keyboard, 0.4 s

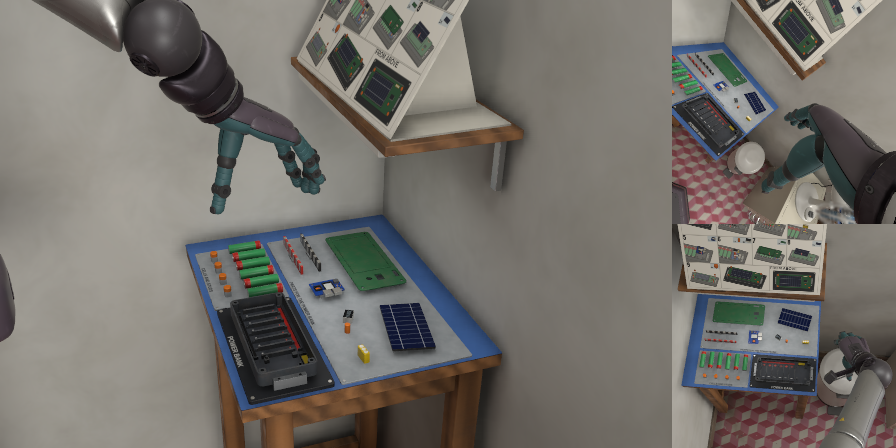R -90 398 841, 0 100 0, 80 0 60, 96, tips 15 -12 123, 21 106 124, 4 106 125, -13 107 122, -28 104 102. Base. Camera 771, 0 47 89, 100 0 0

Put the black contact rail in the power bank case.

> f35 s1
